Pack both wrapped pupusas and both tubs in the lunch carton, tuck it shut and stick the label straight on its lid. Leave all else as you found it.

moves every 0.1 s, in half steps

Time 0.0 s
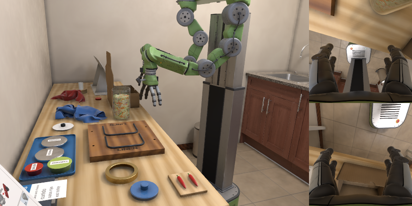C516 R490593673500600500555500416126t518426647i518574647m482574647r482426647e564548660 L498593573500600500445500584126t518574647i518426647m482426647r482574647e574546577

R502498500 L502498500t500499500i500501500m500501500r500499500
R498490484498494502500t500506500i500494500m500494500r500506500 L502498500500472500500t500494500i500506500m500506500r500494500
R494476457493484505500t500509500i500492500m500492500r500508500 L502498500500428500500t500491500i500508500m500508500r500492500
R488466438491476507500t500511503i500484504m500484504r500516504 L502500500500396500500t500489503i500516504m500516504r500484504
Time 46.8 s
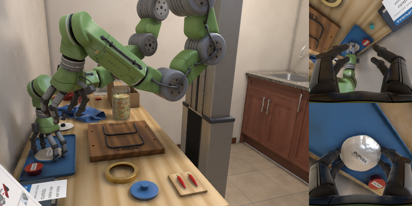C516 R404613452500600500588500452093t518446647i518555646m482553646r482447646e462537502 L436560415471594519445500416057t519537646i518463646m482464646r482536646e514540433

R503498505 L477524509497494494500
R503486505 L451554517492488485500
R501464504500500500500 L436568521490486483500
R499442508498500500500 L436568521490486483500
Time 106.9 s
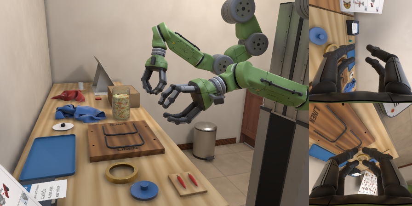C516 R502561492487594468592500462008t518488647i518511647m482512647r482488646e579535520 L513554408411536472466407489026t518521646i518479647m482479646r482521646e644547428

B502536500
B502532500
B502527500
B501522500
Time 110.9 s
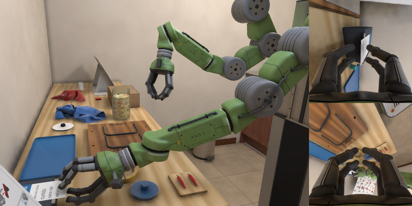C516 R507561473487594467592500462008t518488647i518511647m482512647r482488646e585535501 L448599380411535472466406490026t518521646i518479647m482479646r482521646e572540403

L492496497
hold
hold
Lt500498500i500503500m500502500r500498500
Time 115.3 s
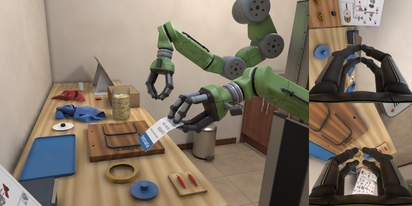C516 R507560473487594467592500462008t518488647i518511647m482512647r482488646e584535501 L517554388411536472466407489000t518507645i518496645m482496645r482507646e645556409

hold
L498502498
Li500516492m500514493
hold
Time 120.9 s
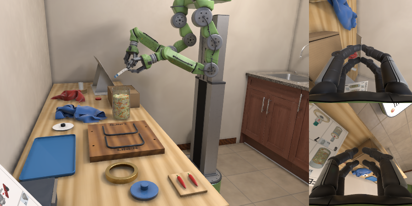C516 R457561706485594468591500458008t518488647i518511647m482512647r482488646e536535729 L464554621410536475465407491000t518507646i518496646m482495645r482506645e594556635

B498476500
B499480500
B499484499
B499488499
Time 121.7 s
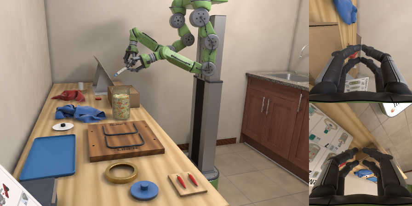C516 R455561715485594468591500458008t518488647i518511647m482512647r482488646e534535740 L462554629410536475466407491000t518507646i518496646m482495645r482506645e592556645

hold
hold
hold
R487504474502504498500 L494530527500498500500
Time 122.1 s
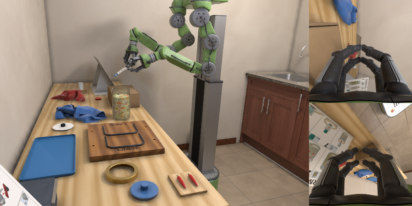C516 R455561714485594468591500458008t518488647i518511647m482512647r482488646e534535739 L462555630410536475466407490000t518507646i518496646m482495645r482506645e592556645

R476508442506508497500 L487562553500496498500
R468512425509510495500 L483578562
R466512425509510495500 L482578556500498498500
R466512427509510495500 L488572543500498498500
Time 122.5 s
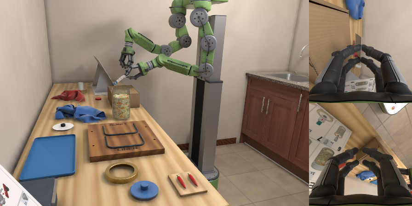C516 R448563700487596475588499452008t518488647i518512647m482512647r482488646e525534735 L458571642411537473465407490000t518507646i518496646m482495645r482506645e589557642

R468510427506510497500 L496562530503498496500
R469510429506512497500 L504550517503500492500
R471508429506512497500 L509542507503502490500
R470508427506510497500 L510532503504502488500
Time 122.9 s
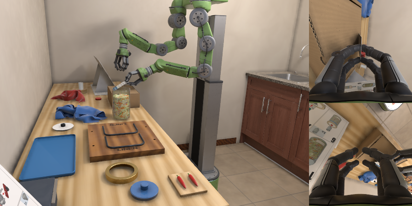C516 R441566685489598481584499445008t518488647i518512647m482512647r482488646e515531727 L459581645413542473460409488000t518507646i518496646m482495645r482506645e587558641

R470510427508510497500 L510526501504500484500
R470512427508510497500 L510524501506500483500
R471512429506510497500 L510522503506500485500
R479512432506510497500 L508514503503500490500
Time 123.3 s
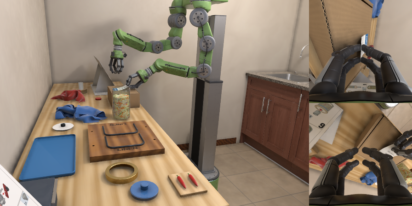C516 R434569670492599488579499439008t518488647i518512647m482512647r482488646e505526717 L461587645418552475450415484000t518507646i518496646m482495645r482506645e586558641

R491514436506510499500
R500516443504508499500
R507516450502506498500
R513516453502506498500
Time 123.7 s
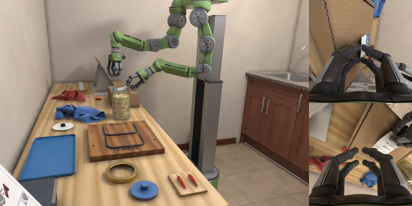C516 R434572658493599492576500435008t518488647i518512647m482512647r482488646e501522708 L461587645419553475450415484000t518507646i518496646m482495645r482506645e586558641

R516516456504506499500
R518518456504506499500 Lt500486493i500516493
R518518454504504499500
R518518454504504499500
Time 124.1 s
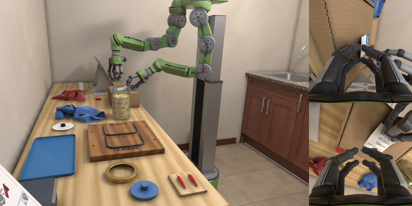C516 R437576649495600496574501432008t518488647i518512647m482512647r482488646e500520702 L461587645419553475450415484000t518507646i518496646m482495645r482506645e586558642

R518516454502506498500
R520518454502506498500
R518516458502506498500
R511510475
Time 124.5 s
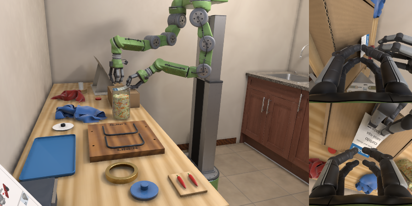C516 R440580639496600499571502429008t518488647i518512647m482512647r482488646e499516694 L461587645419553475450415484000t518507646i518496646m482495645r482506645e586558641

R507502491
hold
hold
hold
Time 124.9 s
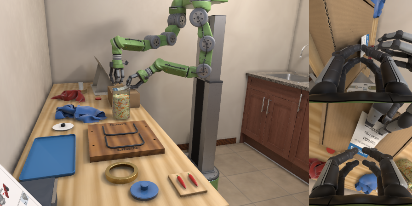C516 R441581639496600499571502429008t518488647i518512647m482512647r482488646e499516694 L461587645419553475450415484000t518507646i518496646m482495645r482506645e586558642

hold
R499498504 L502498502
L501498504
hold
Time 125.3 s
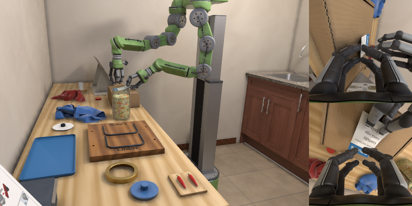C516 R441581639496600499571502429008t518488647i518512647m482512647r482488646e499516694 L461587645419553475450415484000t518507646i518496646m482495645r482506645e586558641

hold
R503512505
R503528506
R505538509
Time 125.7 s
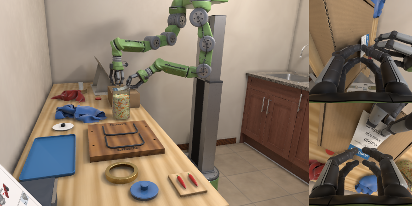C516 R441585639496600499571502429008t518488647i518512647m482512647r482488646e499517694 L461587645419553475450415484000t518507646i518496646m482495645r482506645e586558641

R505536509
R503528506 L498498502
R501520504 L494498501
R502514502 L490498499
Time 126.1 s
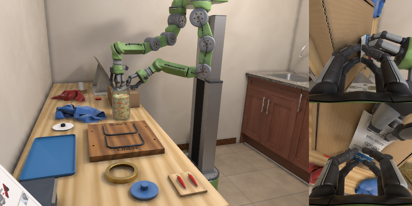C516 R441590640496600499571502429007t518488647i518511646m482512647r482488646e499520694 L460587645419553475449415484000t518507646i518496646m482495645r482506645e585558642

R503520505 L490498499i500517491r500482490
R503528505i500502501
R501532504 Lt500490495i500513494m500510496r500486493
R503532506i500504502 Lt500496498i500504498m500504499r500495498
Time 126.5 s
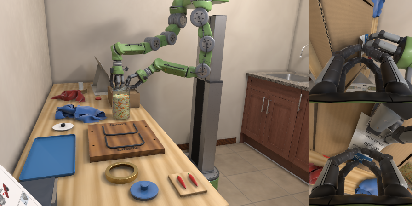C516 R441591640496600498571502429004t519488646i518509644m482512646r482488646e498519694 L459587645419553475450415484000t518507646i518496646m482495646r482507646e584558642

Ri500505504 Lt500501500i500499500m500499500r500501500
Ri500506504 Lt500501500i500499500m500499500
Ri500505503m500499500 Lt500502500i500499500m500499500r500501500
Rt500503499i500499500m500494498r500505498 Lt500502499i500499499m500499499r500502499
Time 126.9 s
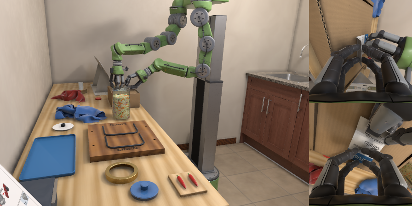C516 R441591640495600498571502429004t519489646i518509645m482512646r482489646e498519694 L459587645419553475450415484002t518509646i518491648m482492646r482509646e584558642

R505532505t500506498i500493497m500489496r500510496 Lt500504500i500495499m500495499r500505499
Rt500508497i500490496m500487495r500512495 Lt500504501i500494499m500494500r500505500
R508528503500500498500t500508497i500490496m500489495r500510495 Li500494499
Ri500493497m500491496r500509496 Lt500502500i500495499r500502501
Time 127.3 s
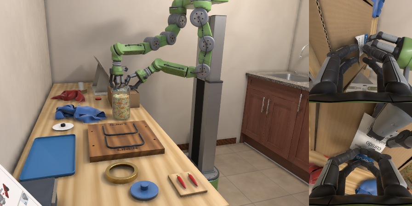C516 R440591641495600499571503429000t519492643i518504643m482506644r482494643e498519694 L459587645419553475450415485011t518513647i518486646m482487646r482513646e584558642

Rt499505499 L502500500t500503500i500493500m500497501r500503501
Rt499506499 L510496501t500504500i500494500m500497501r500503501
Rm500491496 L518490504m500497500
L523488505i500501500
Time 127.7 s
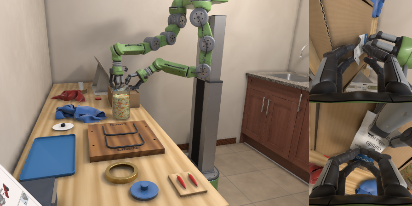C516 R440591641495600499571503430000t519493643i518505643m482506643r482495643e498519694 L460586645419552475450415485022t518517646i518479646m482479649r482516647e585558642

Rt500505499i500494498m500492497r500508497 L529484508i500503500r500501500
Rt500503500i500494498 L543478512i500504500m500506496
Rt500502500i500495498m500494498r500506498 L548474515m500508495
Rt499500501i500496499m500495499r500505499 L537482513m500509495
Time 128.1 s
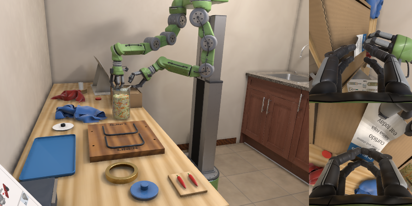C516 R441591640496600499571502429000t519495643i518506643m482506643r482495643e498519694 L467583647419552474450415485020t518517647i518481647m482476649r482517647e590557640

Rt499499502i500498501m500497500r500502500 Lm500512494
Rt499498502 Lm500506498
Ri500499501m500498500r500501500 L498502500m500499501
R503524506t500496502i500501501m500501500r500499500 L498500498t500503500i500497500m500494502r500504500
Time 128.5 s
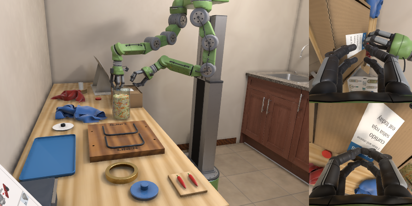C516 R441591640495600499571502429000t519495643i518506643m482506644r482494644e498519693 L469582648419552475450415484019t518517647i518483646m482485645r482517647e591556639

R503506506i500502502m500502501r500498501 L518486500t500509500i500491500m500488502r500509500
R507486507t500495503i500503502r500497502 L540470500500502500500t500514500i500486500m500485501r500514500
R529478510500504500500m500502501e526524516 L559464484500502502500t500516500i500483500m500483500r500517500
R553478511500508502500t500496502i500504502m500504502r500496502 L571466467497502506500t500517500i500482500m500482500r500518500
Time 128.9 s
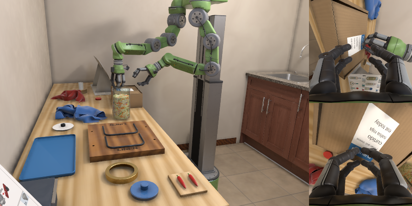C516 R444589641496600499569502428003t519490646i518509645m482508645r482491646e501521695 L477576645418552476450415485051t518534647i518467647m482467647r482533647e599554635

R568494518500508500500r500497501 L578470458497504508500t500517500i500482500m500481500r500518500
R566506517 L579472454497504508500t500514500i500485500m500485500r500515500
R543524512i500501500 L575474454497504506500i500491500
R513534506 L567478457497502506500
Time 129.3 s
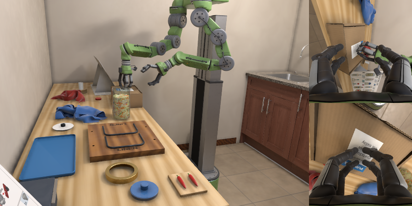C516 R455591643496600499567502426007t519488647i518512647m482511647r482489647e509528700 L493570636415548478453412488084t518550647i518450647m482451647r482550647e619544635

R500528502 L540486471
R499518504r500499500 L514496490500500502500
R499504504
R501488504 L494502499
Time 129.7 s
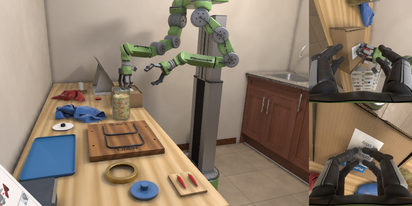C516 R455591643496600499567502426007t519489647i518512646m482511646r482488646e509528700 L497569633415547478454412488085t518551647i518450647m482450647r482550647e627539640

R515482508t499498500m500502500
R531482510t499499500m500501500
R542494514
R541506514t500501500
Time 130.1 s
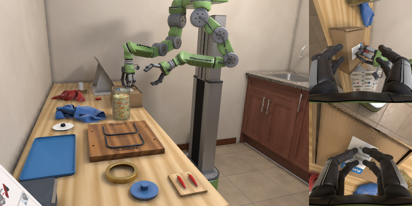C516 R460589645496600499567502426008t518487647i518512646m482512647r482488646e513530703 L496569633415547478455412488085t518551647i518450647m482450647r482550647e626539640

R525524510
R508534503
R500526500
R500518502
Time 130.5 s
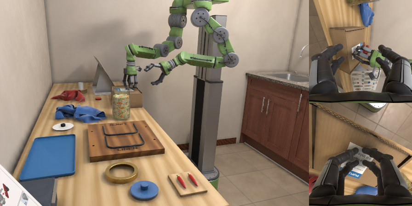C516 R462591645496600499567502426006t518489646i518511646m482512646r482488646e515531704 L497569633414547478455412488085t518551647i518450647m482450647r482550647e626539640

R500502502t500499501i500501501
R502484502500498500500t500495501i500505501m500504501r500496501
R511458506500486500500t500488501i500512501m500511501r500489501 L498500500
R521438511500476500500t500485500i500515500m500515500r500486500
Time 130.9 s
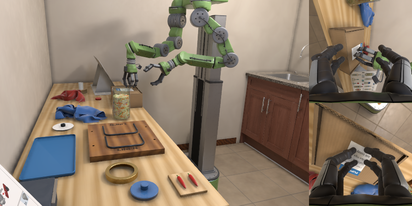C516 R463586645496600499572502430023t518480647i518519647m482518647r482482647e516531705 L496569633415547478454412488085t518551647i518450647m482450647r482550647e626539640

R521436525500474500500t500484500i500516500m500517500r500483500
R515442536498480502500t500485500i500517500m500517500r500483500
R506446545496486501500
R501446553494488501500
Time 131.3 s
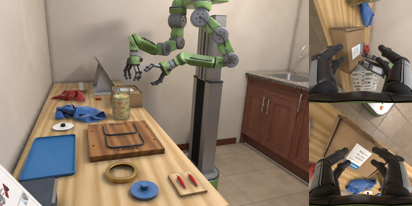C516 R466574653495600496580502441057t518463647i518537647m482536647r482464647e519529710 L496569633414547478455412488085t518551647i518450647m482450647r482550647e626539640

R499446554494488501500
R499448554496488501500
R499446554496488501500r500499500
R501448553496490501500
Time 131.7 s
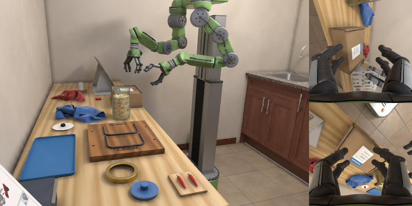C516 R466563663493599490585501448059t518463647i518538647m482538647r482463647e523528718 L496569633415547478455412488085t518551647i518450647m482450647r482550647e626539640

R501468535498494500500
R500488514
hold
hold
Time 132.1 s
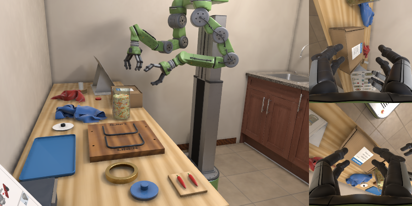C516 R466561666494599490586500449059t518463647i518538647m482538647r482462647e524526720 L496569633415547478455412488085t518551647i518450647m482450647r482550647e626539640

hold
hold
hold
hold
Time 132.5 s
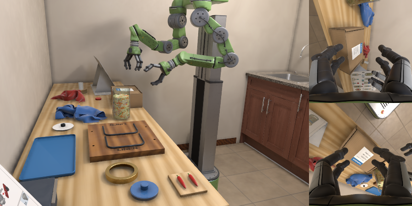C516 R466561666494599490586500449059t518463647i518538647m482538647r482462647e523526720 L496569633415547478455412488085t518551647i518450647m482450647r482550647e626539640

hold
hold
hold
hold
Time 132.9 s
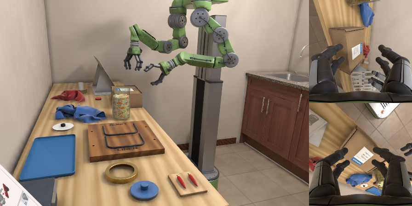C516 R466561666494599490586500449059t518463647i518538647m482538647r482462647e523526720 L496569633415547478455412488085t518551647i518450647m482450647r482550647e626539640

hold
hold
hold
hold
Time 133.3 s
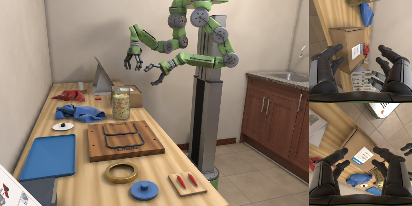C516 R466561666494599490586500449059t518463647i518538647m482538647r482462647e523526720 L496569633415547478455412488085t518551647i518450647m482450647r482550647e626539640

done
